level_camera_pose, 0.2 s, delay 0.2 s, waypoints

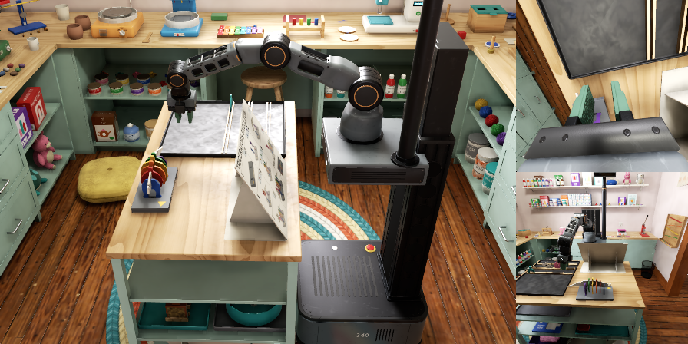R -270 931 1729, 1 98 22, 100 1 -8, 30. Base. Camera 1879, -1 56 83, 100 1 0
R432733682501598522600501492030 B500500500

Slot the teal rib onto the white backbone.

R434733687503598519597501476030
